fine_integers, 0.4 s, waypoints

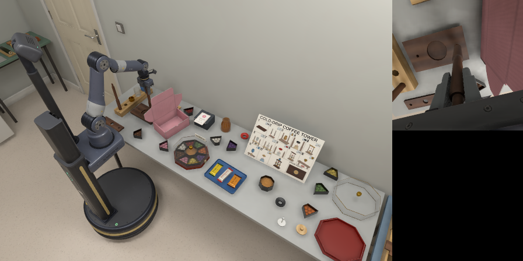R 510 -14 272, 0 -1 -100, 1 -100 1, 19. Base. Camera -489 -1210 1476, 54 42 -73, 58 -81 -4
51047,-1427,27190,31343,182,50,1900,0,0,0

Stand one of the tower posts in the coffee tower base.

51168,-1259,26276,31352,177,61,121,2,-1,0
